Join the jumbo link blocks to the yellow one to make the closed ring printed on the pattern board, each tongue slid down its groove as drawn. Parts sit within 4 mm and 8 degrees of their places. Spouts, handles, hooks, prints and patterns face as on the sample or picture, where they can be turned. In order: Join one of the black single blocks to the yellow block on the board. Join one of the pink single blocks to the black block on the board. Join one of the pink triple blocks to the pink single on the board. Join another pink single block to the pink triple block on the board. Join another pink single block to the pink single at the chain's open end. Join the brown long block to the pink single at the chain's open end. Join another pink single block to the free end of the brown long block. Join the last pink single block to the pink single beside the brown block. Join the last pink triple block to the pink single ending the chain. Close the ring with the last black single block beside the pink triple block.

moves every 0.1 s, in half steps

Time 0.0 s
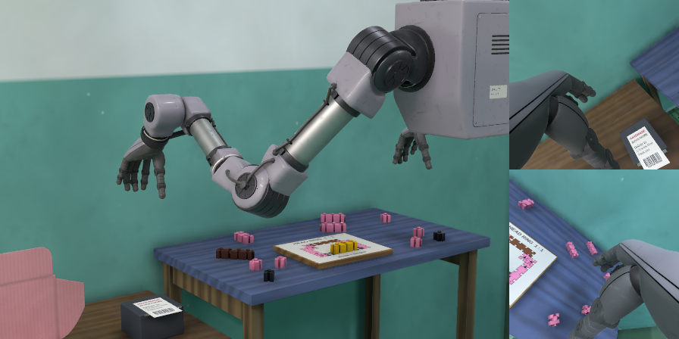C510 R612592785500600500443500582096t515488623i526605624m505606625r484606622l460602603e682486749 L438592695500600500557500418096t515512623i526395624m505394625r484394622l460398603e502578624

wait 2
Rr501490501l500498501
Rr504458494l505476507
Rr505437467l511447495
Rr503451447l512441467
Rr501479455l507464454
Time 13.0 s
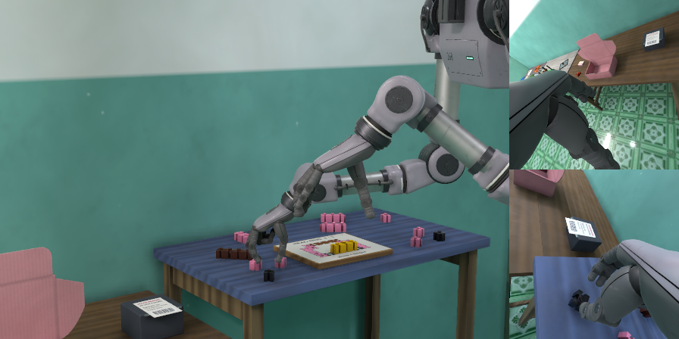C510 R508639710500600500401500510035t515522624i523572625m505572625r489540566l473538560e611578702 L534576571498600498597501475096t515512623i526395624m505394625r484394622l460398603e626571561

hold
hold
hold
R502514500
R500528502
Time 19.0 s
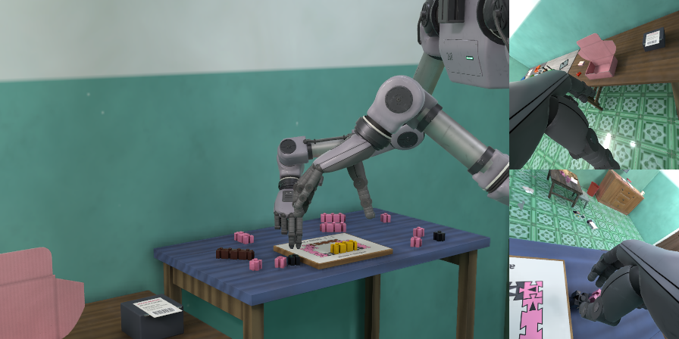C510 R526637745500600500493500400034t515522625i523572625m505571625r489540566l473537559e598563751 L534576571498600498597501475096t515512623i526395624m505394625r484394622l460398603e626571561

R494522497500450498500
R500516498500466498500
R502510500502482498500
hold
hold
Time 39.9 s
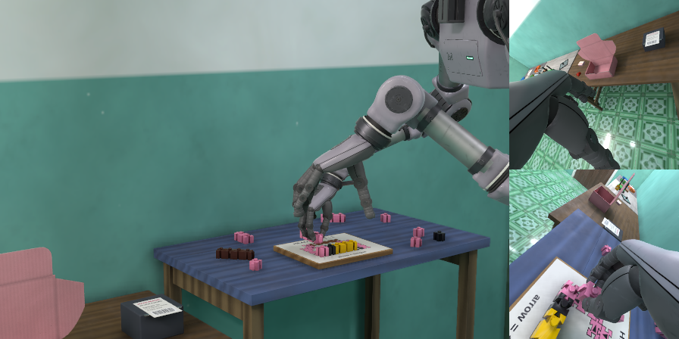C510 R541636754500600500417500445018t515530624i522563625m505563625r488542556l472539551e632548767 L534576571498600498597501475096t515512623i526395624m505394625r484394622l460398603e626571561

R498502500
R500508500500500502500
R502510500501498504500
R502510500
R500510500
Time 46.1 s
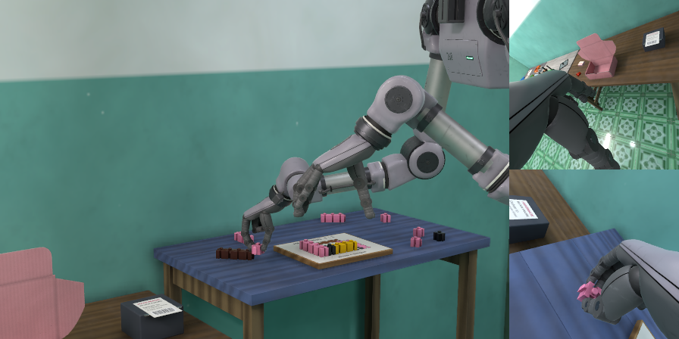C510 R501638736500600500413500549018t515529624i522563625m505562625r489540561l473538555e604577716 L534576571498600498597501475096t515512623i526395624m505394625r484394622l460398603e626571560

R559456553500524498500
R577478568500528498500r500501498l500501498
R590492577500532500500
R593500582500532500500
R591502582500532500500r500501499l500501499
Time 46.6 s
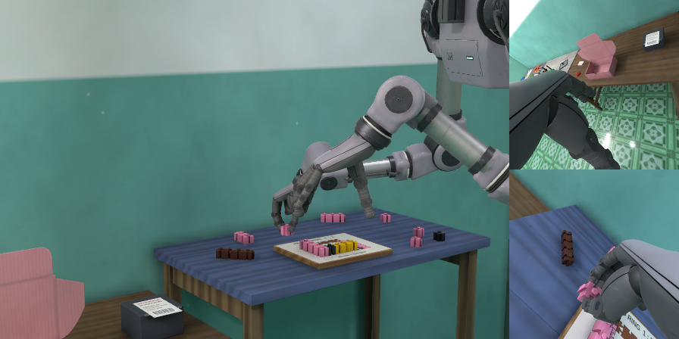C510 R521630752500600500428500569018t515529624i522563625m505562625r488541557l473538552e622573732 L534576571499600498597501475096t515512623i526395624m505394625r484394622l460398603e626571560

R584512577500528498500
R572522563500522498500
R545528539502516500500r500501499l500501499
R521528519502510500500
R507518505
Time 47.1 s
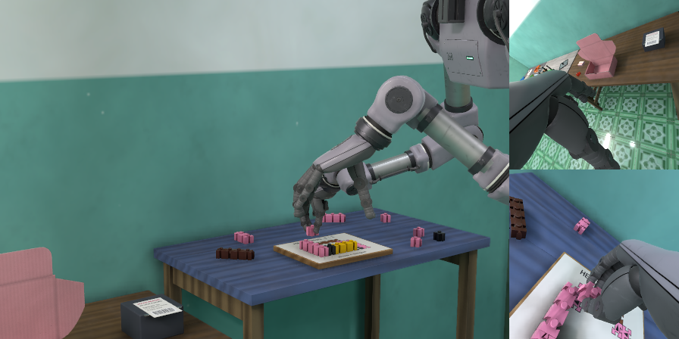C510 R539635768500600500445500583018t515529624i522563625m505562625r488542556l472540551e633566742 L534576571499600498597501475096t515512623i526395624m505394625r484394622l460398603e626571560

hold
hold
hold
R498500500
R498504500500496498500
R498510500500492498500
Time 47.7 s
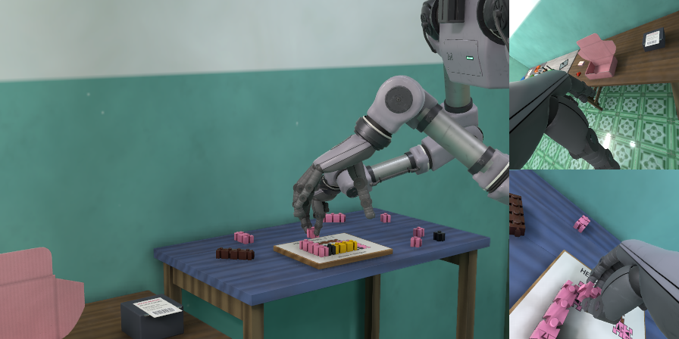C510 R540636769500600500444500583018t515529624i522563625m505562625r488543556l472540551e633567742 L534576571498600498597501475096t515512623i526395624m505394625r484394622l460398603e626571561

R498510498
R500510498
R500510500
R500508500
R500508500502500500500
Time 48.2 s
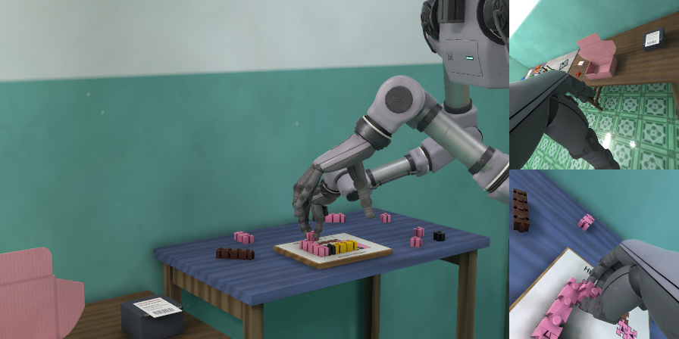C510 R539639768501600500442500582018t515529624i522563625m505562625r488543556l472540551e632567741 L534576571498600498597501475096t515512623i526395624m505394625r484394622l460398603e626571561

R500508500
R500508500
R500508500
R500510500
R500510500
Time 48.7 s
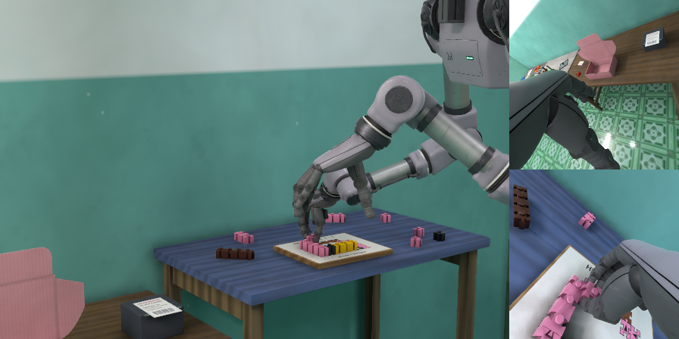C510 R539641768501600501442499582018t515529624i522563625m505562625r488543556l472540551e631568739 L534576571498600498597501475096t515512623i526395624m505394625r484394622l460398603e626571561

R500510500
R502510500498500502500
R502510500
R502510502
R500506500
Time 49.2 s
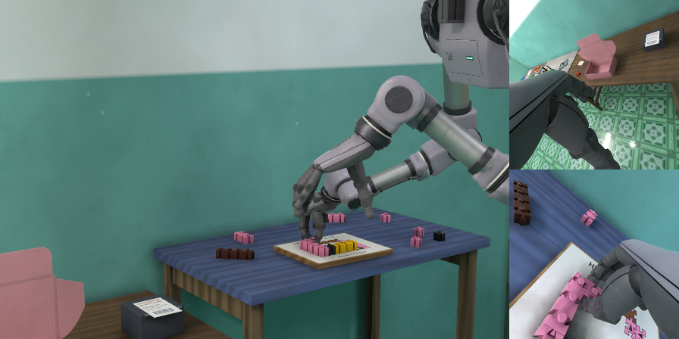C510 R539644769500600500442500582018t515529624i522563625m505562625r488543556l472540551e631569739 L534576571498600498597501475096t515512623i526395624m505394625r484394622l460398603e626571561

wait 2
Rt503519494i499490497m500491497
Rt500502500i500499500m500499500
Rt500499500i500501500m500501500
R500502500
R500500500t500500499i500501500m500501500
R500496500i500501500
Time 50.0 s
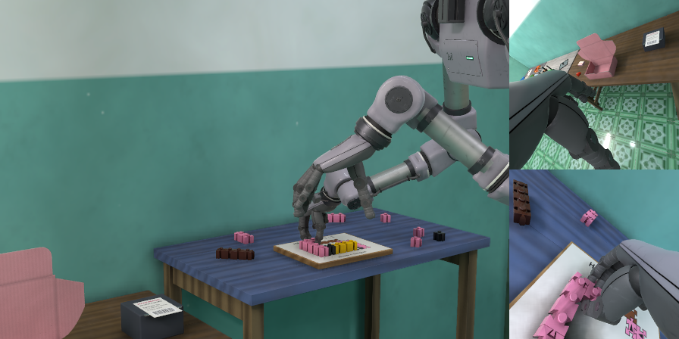C510 R539644769500600500442500582023t515526624i522565625m505564625r488543556l472540551e631569739 L534576571499600498597501475096t515512623i526395624m505394625r484394622l460398603e626571561

R500488500t500497500i500504500m500504500
R500476500t500494501i501506500m500508500r500498504l500499504
R500462500t500495501r500497506l501498505
R502454500t500498500m500504500r500498508l501498506
R500462500l500499504
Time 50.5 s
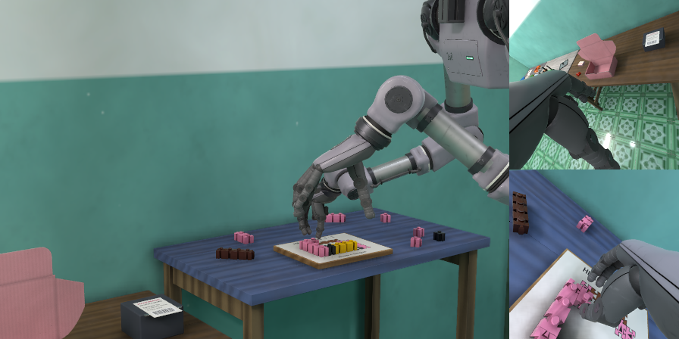C510 R539637769500600500442500582035t515521624i523571625m505572625r489540561l473538555e633566742 L534576571498600498597501475096t515512623i526395624m505394625r484394622l460398603e626571560

R500476500r500500504l500500503
R500490498l500500502
R500496500
hold
hold
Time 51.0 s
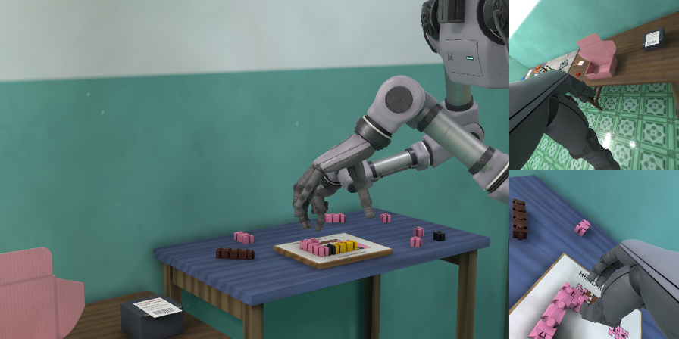C510 R539633769500600500442500582035t515522624i523571625m505572625r489540566l473538559e634565744 L534576571498600498597501475096t515512623i526395624m505394625r484394622l460398603e626571561

B501499499
B505493491
B514482476
B523469460
B529461449
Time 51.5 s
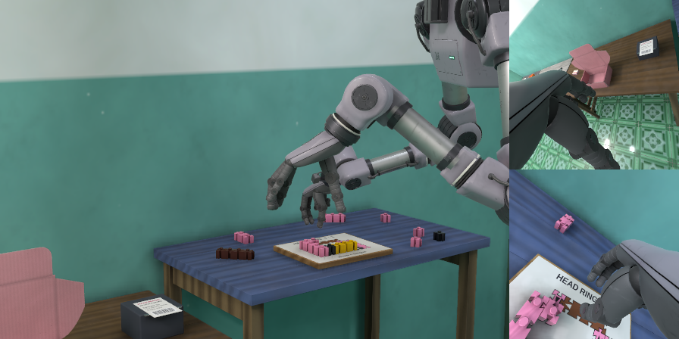C510 R542633784500600500449500586035t515522624i523571625m505572625r489540566l473538559e634565750 L520576588498600498594501467096t515512623i526395624m505394625r484394622l460398603e614571567

B531456445
B530458447
B526464454
B519474466
B509488483
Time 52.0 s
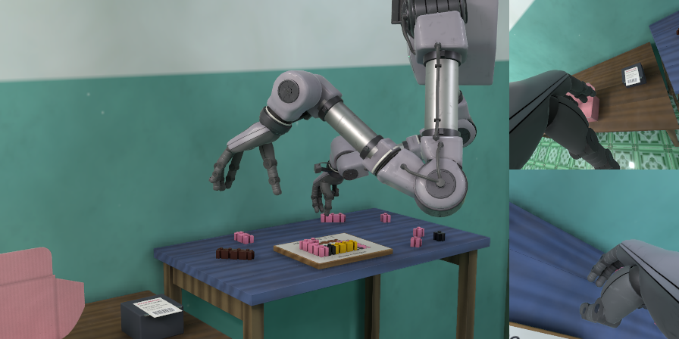C510 R552632816500600500464500593035t515522624i523571625m505572625r489540566l473538559e637565768 L497576626498600498588501452096t515512623i526395624m505394625r484394622l460398603e584571592

hold
hold
hold
hold
hold
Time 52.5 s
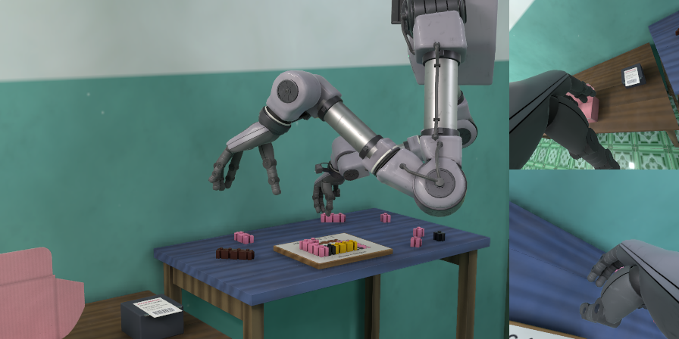C510 R552633815500600500465500593035t515522624i523571625m505572625r489540566l473538559e637565768 L497576625498600498588501452096t515512623i526395624m505394625r484394622l460398603e583571592

R513500510500508500500
R531500527500520500500
R556500546500538500500
R574500561500554500500
R579500566500562500500
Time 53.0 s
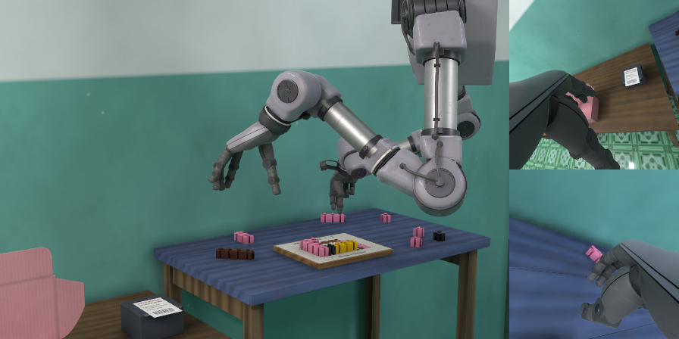C510 R563633824500600500491500600035t515522624i523571625m505572625r489540566l473538559e641560774 L497576625498600498588501452096t515512623i526395624m505394625r484394622l460398603e583571592

R579500566500568500500
R579500566500570498500
R576500563500570498500
R574500563500570498500
R574500561500568500500
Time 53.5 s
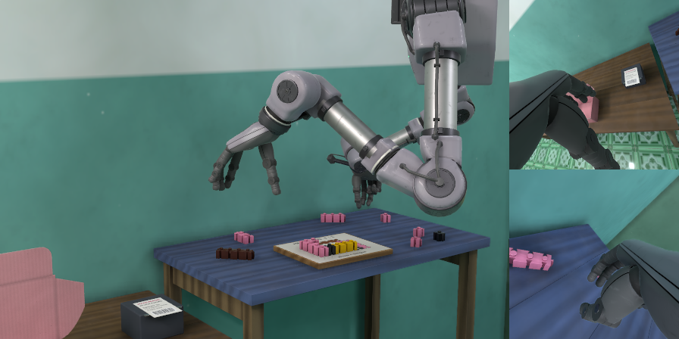C510 R586633843499600500558500582035t515522624i523571625m505572625r489540566l473538559e640552787 L497576625498600498588501452096t515512623i526395624m505394625r484394622l460398603e583571592

R578500566500570500500
R579506566500568498500
R572518561500562498500
R561532551500552500500
R540536532500536500500
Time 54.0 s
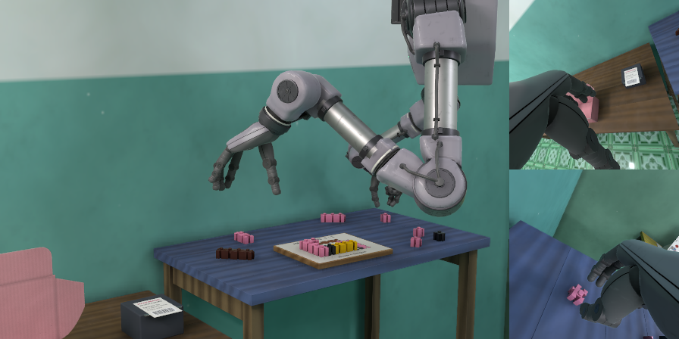C510 R606638859499600500593500537035t515522624i523571625m505572625r489540566l473538559e632548795 L497576626498600498588501452096t515512623i526395624m505394625r484394622l460398603e583571592

R516532512500522498500
R502520500
R498508500500502500500
hold
R500500500
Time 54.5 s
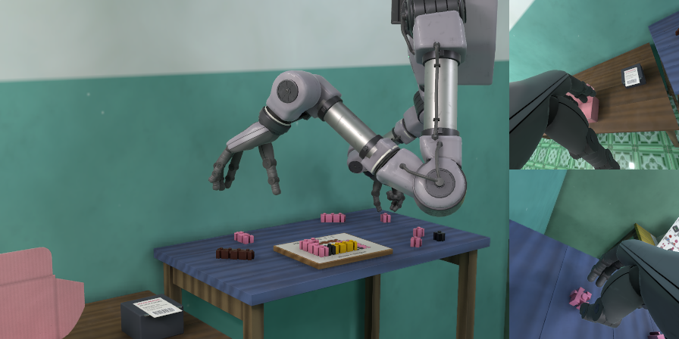C510 R607641859500600500595500531035t515522624i523571625m505572625r489540566l473538559e626552793 L497576626498600498588501452096t515512623i526395624m505394625r484394622l460398603e583571592

hold
R500512500
R500522500
R498528498
R500524498i500499500m500498500
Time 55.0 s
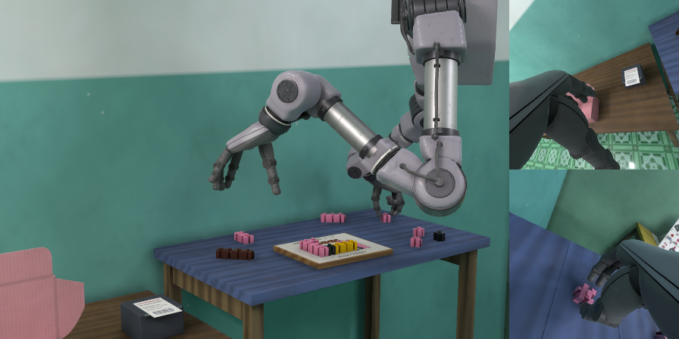C510 R607646859500600500595500531035t515522624i523571625m505572625r489540566l473538559e622555791 L497576626498600498588501452096t515512623i526395624m505394625r484394622l460398603e583571592

R500518498t500504500i500496500m500495500
R500510500i500496500
Ri500495500m500495500
Rt500503501i500495500m500495500
Ri500495500m500495500
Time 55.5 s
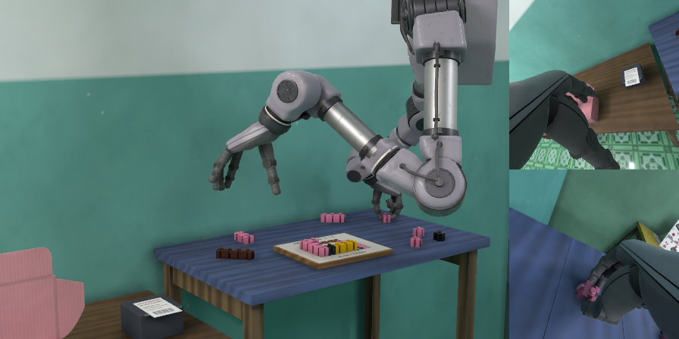C510 R607648859500600500595500531024t515526624i522564625m505564625r489540566l473538559e619557790 L497576626498600498588501452096t515512623i526395624m505394625r484394622l460398603e583571592

Rt500504500i500495500m500495500
Rt501507498i500497499m500497499
Rt502521493i499492497m500492496r500501498l500500498
R502498500t504533487i499485494m500486493r500500497
R502482500t504535485i499482493m500484492r500500497l500500497
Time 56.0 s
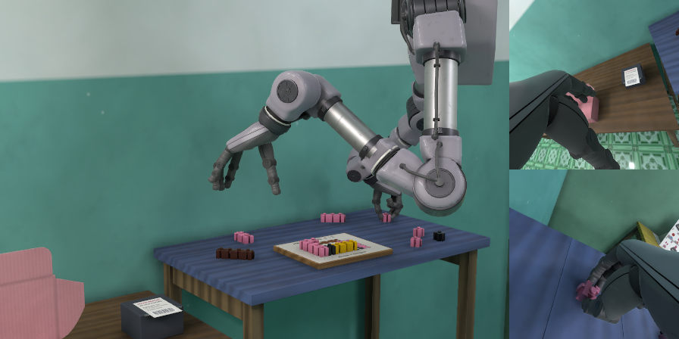C510 R607647859500600500595500531019t515529624i522563625m505563625r489540564l473538557e620557790 L497576625498600498588501452096t515512623i526395624m505394625r484394622l460398603e583571592

R500464500500494500500i498481493m500483492r500500497
R491442493500474500500r500500497l500500498
R482426481500452500500r500500497l500500498
R469434459498438500500r500500497l500500498
R454456441498434500500
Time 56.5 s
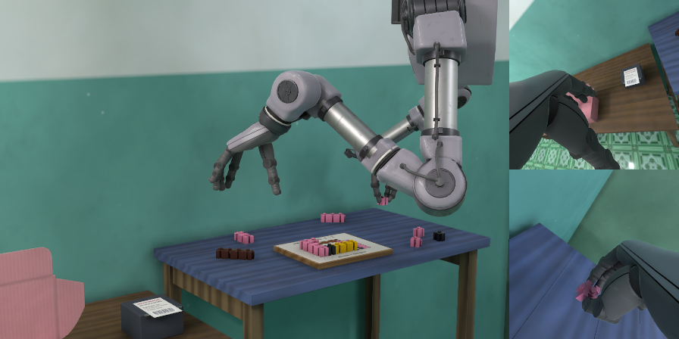C510 R602631853500600501577499564019t515529624i522563625m505563625r489540559l473538554e640542797 L497576626498600499588501452096t515512623i526395624m505394625r484394622l460398603e583571592

R443476429498430500500r500501498l500501498
R445490432498430500500
R447498434498430502500
R448502438500432502500r500501498l500501498
R448502438500430502500
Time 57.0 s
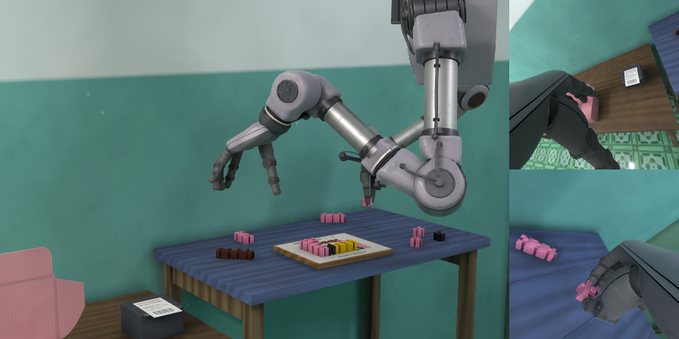C510 R587629835500600500522500598019t515529624i522563625m505563625r488542556l472539551e650541791 L497576626498600498588501452096t515512623i526395624m505394625r484394622l460398603e583571592

R452502441500432502500
R454500443500432500500
R452500441500430500500
R452502443500430502500
R454502443498430502500
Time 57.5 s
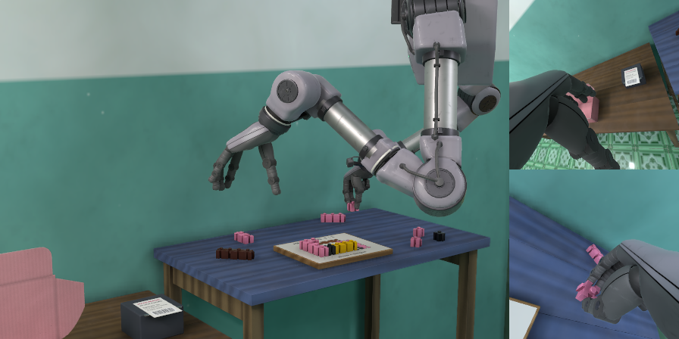C510 R574629819500600500458500591019t515529624i522563625m505563625r488542556l472539551e656544783 L497576626498600498588501452096t515512623i526395624m505394625r484394622l460398603e583571592

R454500443498432502500
R452500443500432502500
R452502443500430500500
R450502442498430500500
R450500442498432502500
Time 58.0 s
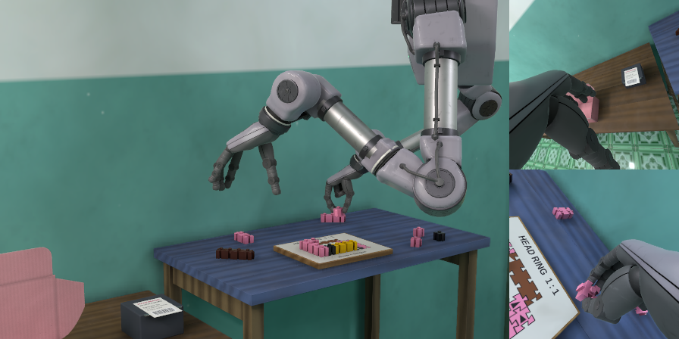C510 R561629804501600500412500547019t515529624i522563625m505563625r488542556l472539551e656547779 L497576626498600498588501452096t515512623i526395624m505394625r484394622l460398603e583571592

R450500438500430502500
R448500438500430500500
R446500438498432500500
R443502433498432500500
R441504429498430500500
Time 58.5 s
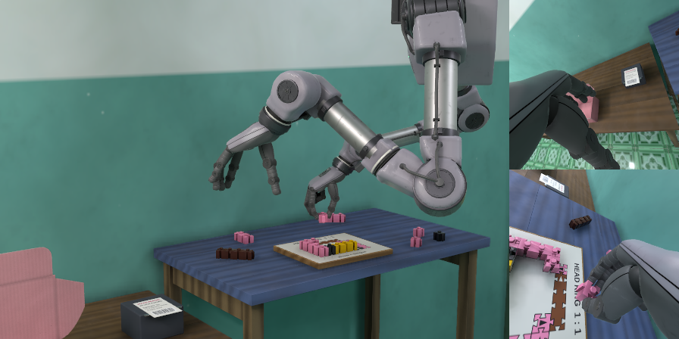C510 R546630786500600501401501485019t515529624i522563625m505563625r488542556l472539551e647555777 L497576626498600498588501452096t515512623i526395624m505394625r484394622l460398603e583571592

R441510429498434500500
R446520438498442500500
R462526454498456500500
R479524477498472500500
R493518493498486500500
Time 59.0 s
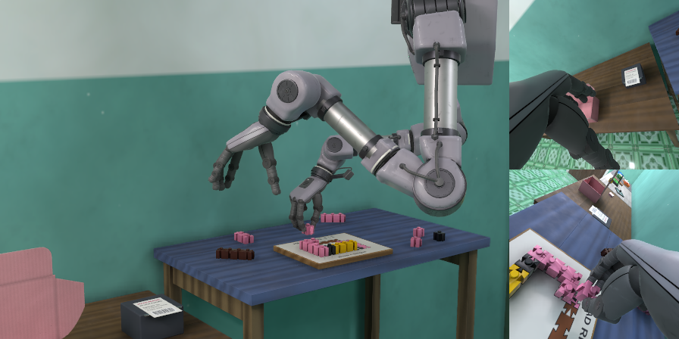C510 R536635774500600500416500446019t515529624i522563625m505563625r488542556l472539551e631567769 L497576626498600498588501452096t515512623i526395624m505394625r484394622l460398603e583571592

hold
hold
R500500500500500500500
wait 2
R500504500498500502500
R502508498497498506500
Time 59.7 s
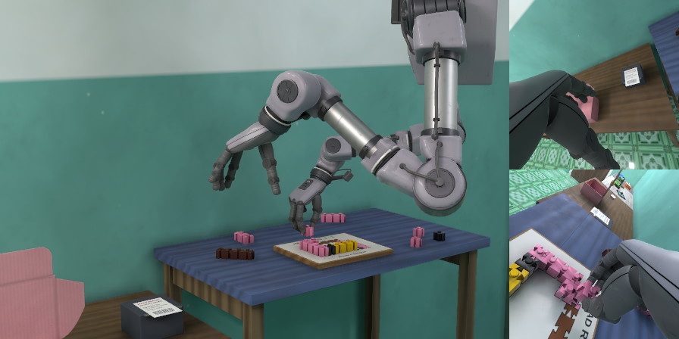C510 R536636774500600500416500445019t515529624i522563625m505563625r488542556l472539551e630567769 L497576626498600498588501452096t515512623i526395624m505394625r484394622l460398603e583571592

R502510500
R502510500
R500510500
R500508500502500500500
R500508500
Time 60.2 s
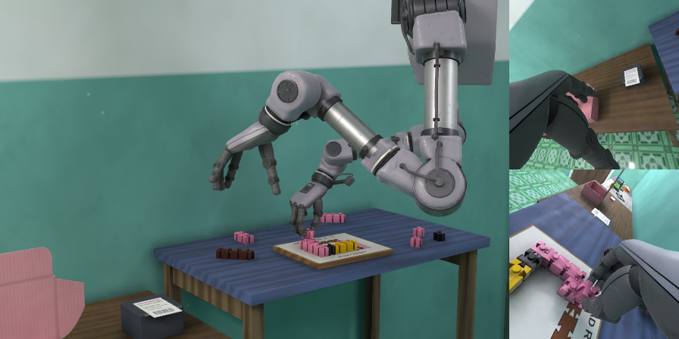C510 R536639774497600499417498445019t515529624i522563625m505563625r488542556l472539551e630567769 L497576626498600498588501452096t515512623i526395624m505394625r484394622l460398603e583571592

R500508498
R500510498
R502512500m500482491r500501500l500501500
R502512500
R502512498
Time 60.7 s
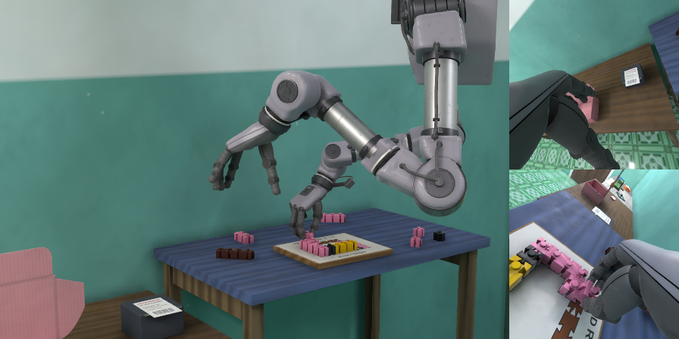C510 R536640774497600500417498444019t514529624i522563625m505563625r488543556l472540551e630568768 L497576626498600498588501452096t515512623i526395624m505394625r484394622l460398603e583571592

R502514498498500500500
R502516500
R502516500
R502516498498500498500
hold
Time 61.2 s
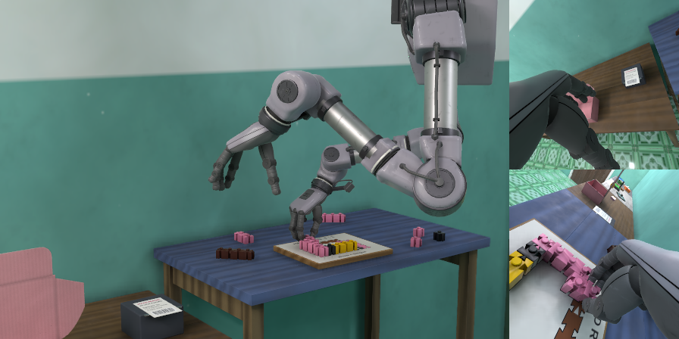C510 R536643774498600498417497444019t514529624i522563625m505563625r488543556l472540551e628568767 L497576626498600498588501452096t515512623i526395624m505394625r484394622l460398603e583571592

hold
hold
R502510500
R502514500
hold
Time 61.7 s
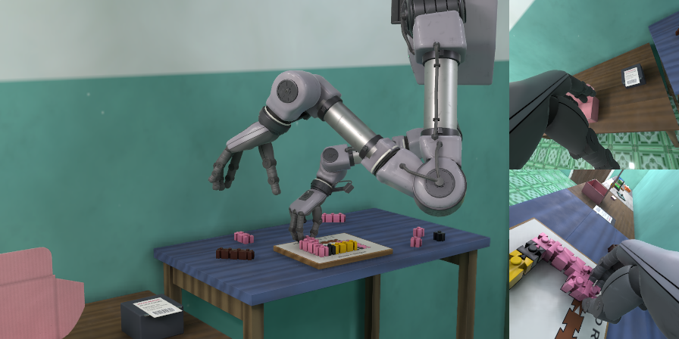C510 R536644774498600498417497445018t514529624i522563625m505563625r488543556l472540551e628569767 L497576626498600498588501452096t515512623i526395624m505394625r484394622l460398603e583571592

R502512498
hold
hold
hold
R504510499t503518495i499490497m500491497
R504508501t500501500i500499500m500499500
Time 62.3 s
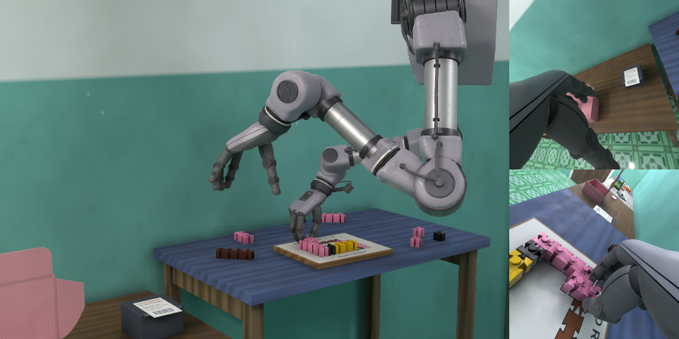C510 R536644774498600498417497445019t514529624i522562625m505562625r488543556l472540551e628569767 L497576626498600498588501452096t515512623i526395624m505394625r484394622l460398603e583571592

R504506501t500499500i500501500m500501500
R504504501
R500500500t500500499i500501500m500501500
R500494502i500501500m500501500
R500482502t500496500i500505500m500505500
